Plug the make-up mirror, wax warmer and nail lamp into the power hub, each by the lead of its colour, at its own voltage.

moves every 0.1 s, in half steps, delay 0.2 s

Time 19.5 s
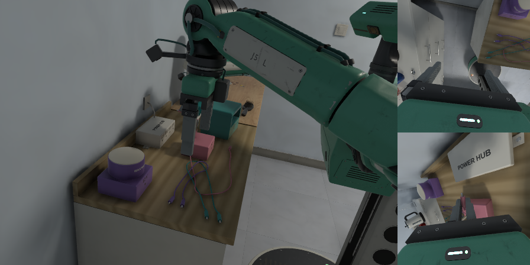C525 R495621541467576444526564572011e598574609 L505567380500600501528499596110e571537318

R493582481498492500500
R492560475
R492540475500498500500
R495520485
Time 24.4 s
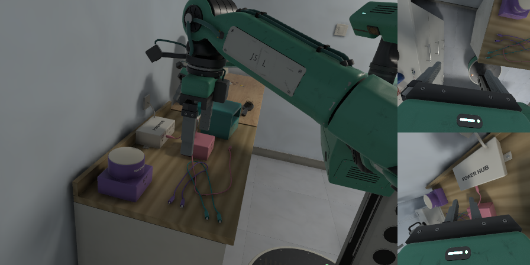C525 R488600547459581458541557571027e596558607 L505567380500600500528499596110e571537318

R509386517509524494500
R523392514509526494500
R542398511511528494500
R566412505511528492500e536434496
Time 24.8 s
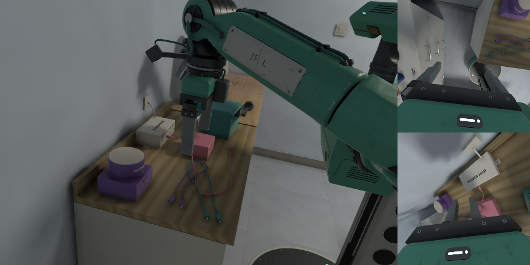C525 R490577550456585471555551566027e598544604 L505567380500600500528499596110e571537318

R587430499511528492500
R601450495509528492500
R608466492509526492500
R612476491507524493500
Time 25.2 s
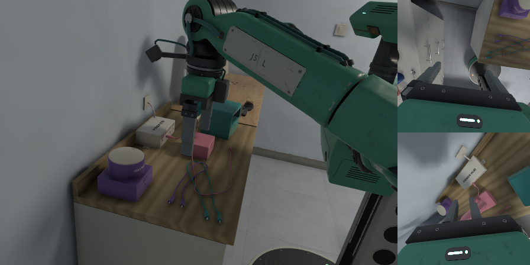C525 R506562550456589487570543557027e608532605 L505567379500600501528499596110e571537318

R616480488507522491500e555478511
R615482486507522491500e552476507
R615488484506524489500e547478504
R615500484506526489500e541482503
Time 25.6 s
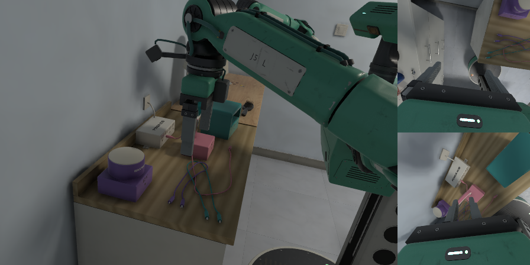C525 R529557548459591500581536546027e621527608 L505567380500600500528499596110e571537318

R604524482506528487500e529488501
R586556481507532485500e508490497
R557586480507532485500e483496493
R527604481506528485500e460502491
